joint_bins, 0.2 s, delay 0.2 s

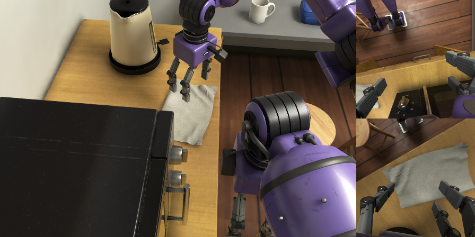R joints 151 84 -112 117 109 -77 97, 534 -196 79, 0 0 -100, 65 76 0, 95. L joints 128 98 -63 134 120 -99 69, 406 210 166, 0 0 -100, 0 100 0, 128. Torso joints 313. Camera 515 506 756, 5 -64 -77, -100 -10 1

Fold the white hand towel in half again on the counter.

128 128 128 129 128 128 128 189 128 128 128 128 128 128 128 255 128
